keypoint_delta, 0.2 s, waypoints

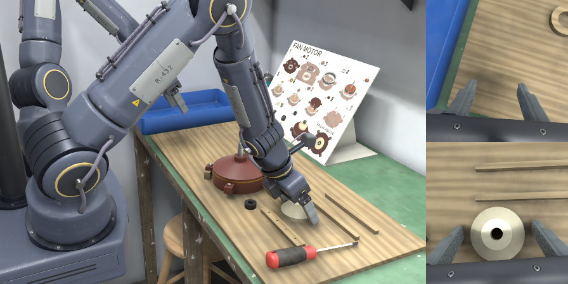R 190 541 853, 43 88 22, 45 0 -89, 98. L -105 434 1238, 39 88 26, 55 0 -84, 58. Base. Camera 568, 0 41 91, 100 0 0

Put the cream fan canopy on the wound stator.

R500500500518501465481501537 L500500500 B500500501
